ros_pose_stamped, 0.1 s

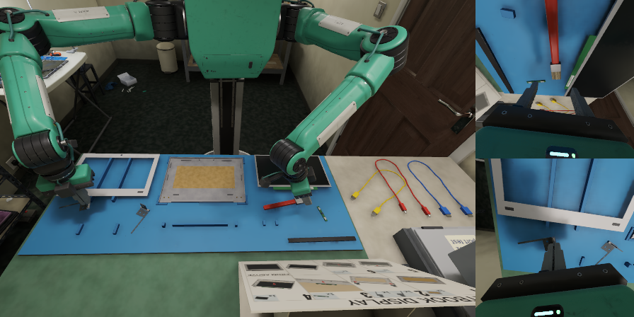R 589 -488 75, 0 0 -100, -22 97 0, 1. L 626 187 79, -6 49 -87, -99 9 12, 68. Base. Camera 989 -106 640, -68 12 -72, 13 99 5
right_pose: {position: {x: 0.5895, y: -0.4885, z: 0.0750}, orientation: {x: -0.113, y: 0.994, z: 0.001, w: 0.000}}
right_gripper: {position: 0.0013}
left_pose: {position: {x: 0.6255, y: 0.1869, z: 0.0792}, orientation: {x: -0.640, y: 0.724, z: 0.210, w: 0.146}}
left_gripper: {position: 0.0677}
base: {forward: 0.0000, left: 0.0000, turn_left: 0.000}

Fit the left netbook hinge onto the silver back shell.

right_pose: {position: {x: 0.5901, y: -0.4592, z: 0.0908}, orientation: {x: -0.052, y: 0.999, z: 0.001, w: 0.000}}
right_gripper: {position: 0.0000}
left_pose: {position: {x: 0.6308, y: 0.1931, z: 0.0788}, orientation: {x: -0.533, y: 0.814, z: 0.208, w: 0.102}}
base: {forward: -0.0001, left: 0.0000, turn_left: 0.000}
